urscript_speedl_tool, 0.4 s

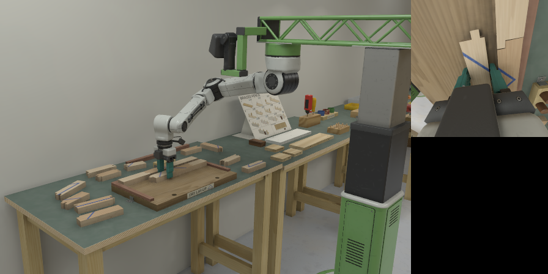R -172 629 1704, 0 100 0, -74 0 68, 47. Base. Camera 677, 0 26 97, 100 -1 0

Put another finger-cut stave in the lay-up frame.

speedl(in_tool([-0.033, 0.018, -0.098, 0.00, 0.00, 0.00]), a=5)
rq_move(128)
set_base([0.000, 0.000, 0.000])
